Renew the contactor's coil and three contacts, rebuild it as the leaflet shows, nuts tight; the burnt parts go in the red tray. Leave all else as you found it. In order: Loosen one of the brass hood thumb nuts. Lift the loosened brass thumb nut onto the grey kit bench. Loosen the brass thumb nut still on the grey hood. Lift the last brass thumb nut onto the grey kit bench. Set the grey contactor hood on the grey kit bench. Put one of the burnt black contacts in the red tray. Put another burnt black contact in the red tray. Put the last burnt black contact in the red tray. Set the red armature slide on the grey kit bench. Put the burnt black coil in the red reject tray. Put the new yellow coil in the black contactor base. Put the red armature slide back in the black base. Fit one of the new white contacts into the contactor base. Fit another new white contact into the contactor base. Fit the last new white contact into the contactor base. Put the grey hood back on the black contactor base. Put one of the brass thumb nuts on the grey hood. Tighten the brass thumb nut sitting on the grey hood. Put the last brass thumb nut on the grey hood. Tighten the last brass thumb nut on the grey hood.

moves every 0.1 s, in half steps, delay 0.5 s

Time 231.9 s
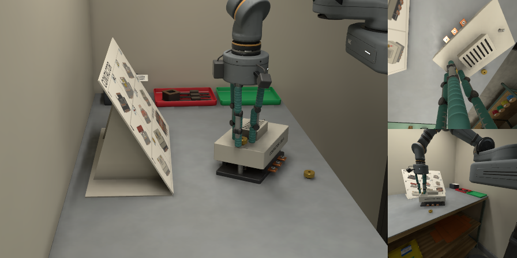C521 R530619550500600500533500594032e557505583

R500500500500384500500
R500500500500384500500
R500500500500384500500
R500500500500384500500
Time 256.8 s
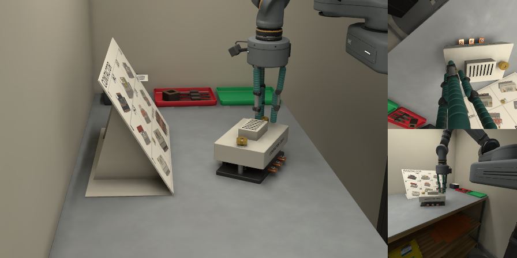C521 R547618584500600500523500403032e565491603

R500502500
hold
hold
R500500500500516498486
R500500500500536498500
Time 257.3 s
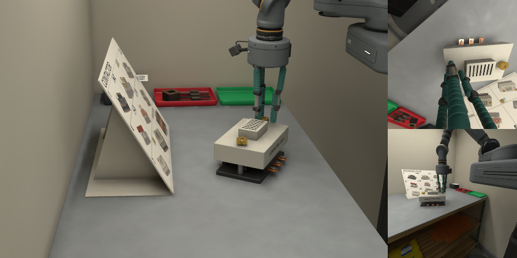C521 R547618584500600500523500403032e565491603

R500500500500570500500
R500500500500602500500
R502500500500618500500e502502504
R502500500500620500500
R502500500500618500492
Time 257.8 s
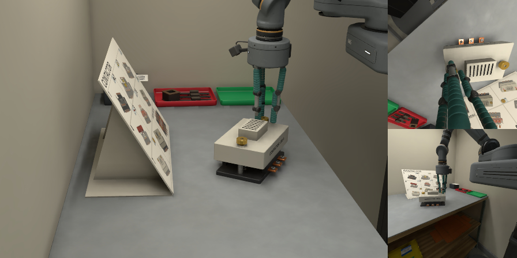C521 R547618584500600500519500402031e565492603

R502500500500620500500
R502500500500620500500
R502500498500618500500
R502500498500620500500
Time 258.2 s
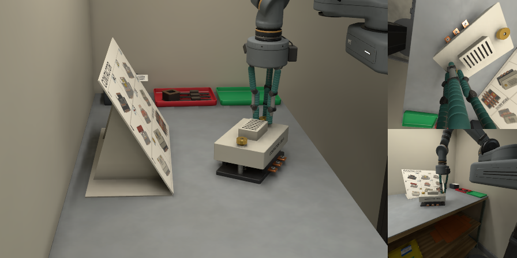C521 R547618584500600500452500412024e565492603

R502500498500620500500
R500500498500620500500e502504504
R500500498500618500500
R500500498500620500500
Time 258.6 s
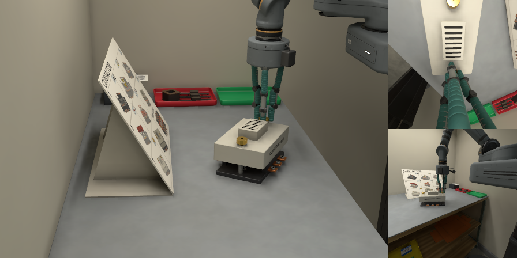C521 R547618584500600500402500482024e565491603

R500500498500622500500
R500500498500620500500
R500500500500618500500
R500500500500618500500
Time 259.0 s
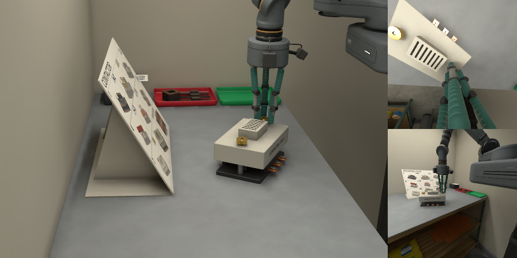C521 R547619584500600500424500565024e565492603

R500500500500620500500
R500500500500620500500
R500500500500618500500
R500500500500620500500e502502504
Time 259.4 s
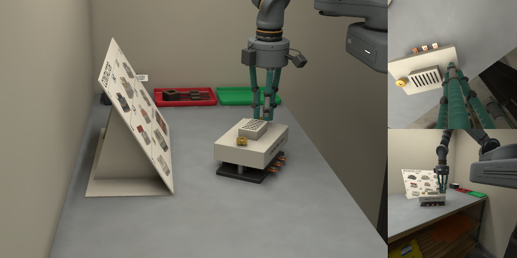C521 R547619584500600500504500600024e565492603

R500500500500620500500
R500500500500620500500
R500500500500610500500
R500500500500570500500
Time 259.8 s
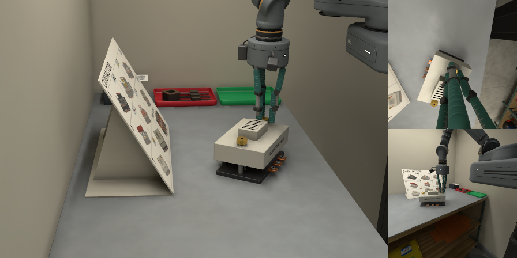C521 R547619584500600500580500560024e564492603

R500500502500526500500
hold
hold
R500500500500484500510
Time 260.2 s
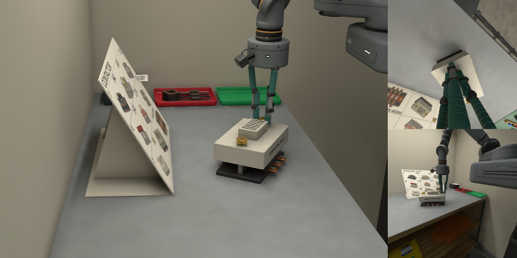C521 R547619584500600500597500475024e565492603

R500500500500464500508
R500500500500430500500
R500500500500398500500
R500500500500384500500
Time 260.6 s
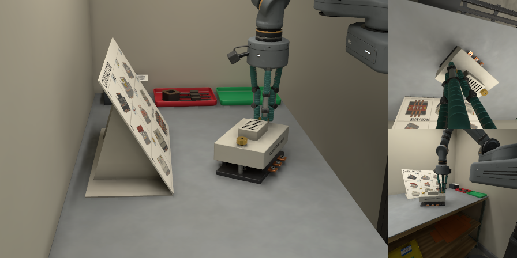C521 R547619584500600500584500446024e564492603

R500500500500380500500
R500500500500380500500
R500500500500380500500
R500500500500380500500
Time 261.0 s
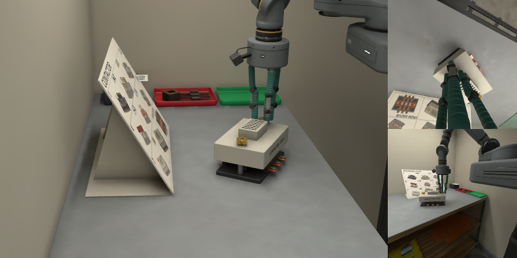C521 R547619584500600500596500472032e564492603

R500500500500380500500
R500500500500382500500
R500500500500382500500
R500500500500380500500e504506508
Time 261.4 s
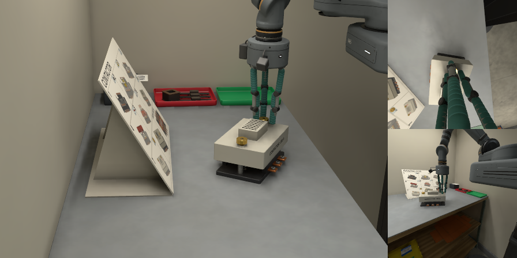C521 R547619584500600500583500556032e564492603

R500500500500378500500
R500500500500380498500
R500500500500382498500
R500500498500382500500
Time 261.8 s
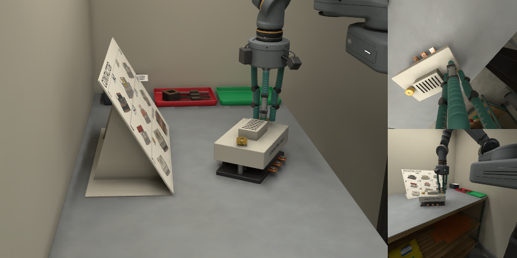C521 R547619584500600500508500600032e564491602

R500500500500380500500
R500500500500378500500
R500500500500382500500
R500500500500382500500
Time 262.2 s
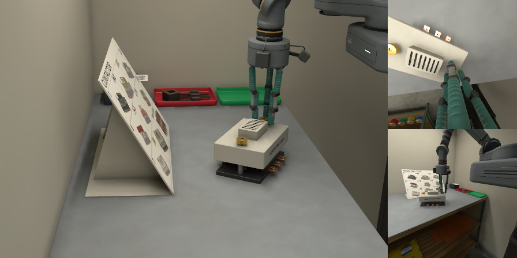C521 R547619584500600500427500568032e565492603

R500500500500380500500
R500500500500380500500
R500500500500380500500
R500500500500380500500
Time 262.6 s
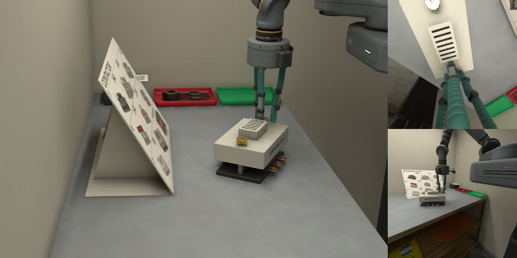C521 R547619584500600500401500485032e565492603

R500500500500388500500
R500500500500430500500
R500500500500476500500
hold
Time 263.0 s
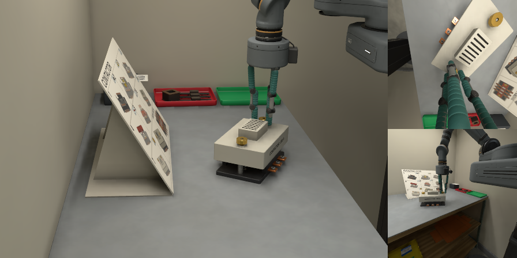C521 R547619584500600500450500414032e564492603

hold
R500500500500516502485
R500500500500536502500
R500500500500570500500
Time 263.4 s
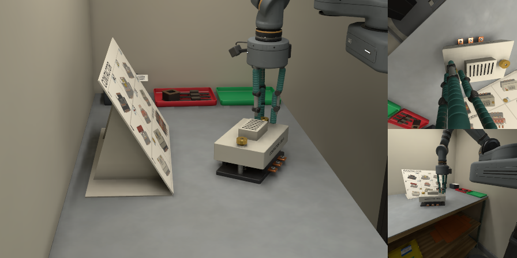C521 R547619584501600500521500402032e564492603

R500500500500602500500
R502500500500618500500e504504506
R502500500500620500500
R500500500498620500492
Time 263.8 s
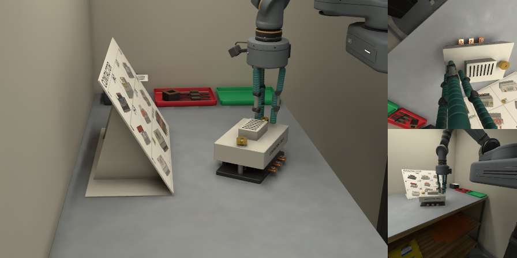C521 R547619584500600500519500402030e564492603

R500500498500620500500
R500500498500620500500
R500500498498620500500
R500500498498620500500
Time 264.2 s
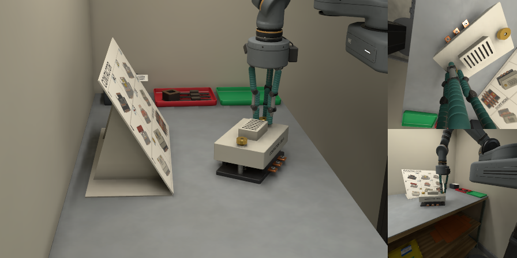C521 R547619584500600500453500412024e565492603

R500500500498620500500
R500500500498620500500
R500500500500620500500
R500500500500620500500
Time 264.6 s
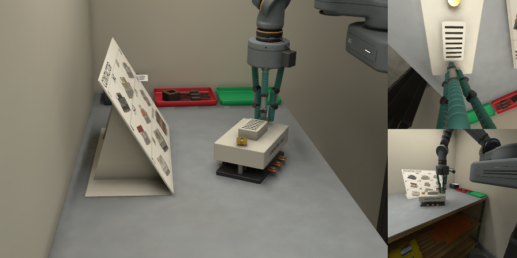C521 R547619584500600501402500482024e565492603

R500500500500620500500
R500500500500620500500
R500500500500618500500
R500500500500620500500
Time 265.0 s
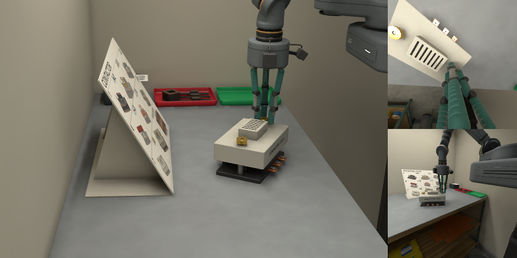C521 R547619584500600500424500565023e565492603

R500500500500620500500
R500500500500620500500e504500506
R500500500500620500500
R500500500500618500500
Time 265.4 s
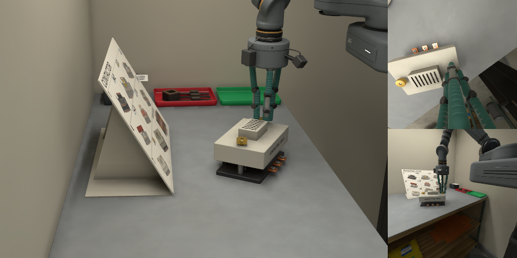C521 R547619584500600500504500600023e564492603

R500500500500620500500
R500500500500620500500
R500500500500612500500
R500500500500570500500
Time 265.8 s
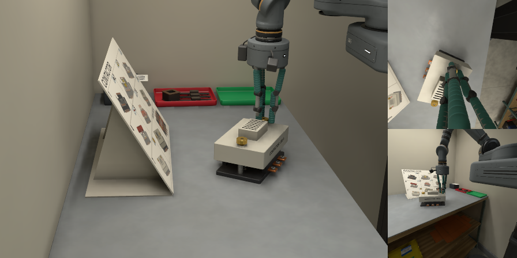C521 R547619584500600500581500559023e564492603

hold
hold
R502500500500500500500
hold
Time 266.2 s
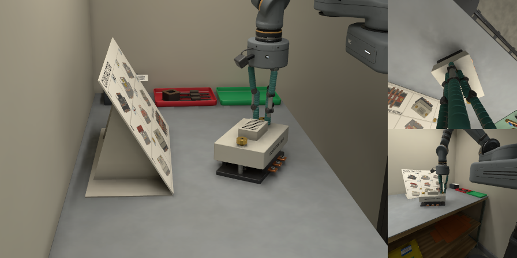C521 R547619584500600500597500474023e564492603

hold
R502500500500484500510
R500500500500462500508
R500500500500428500500
R500500500500398500500
R500500500500384500500
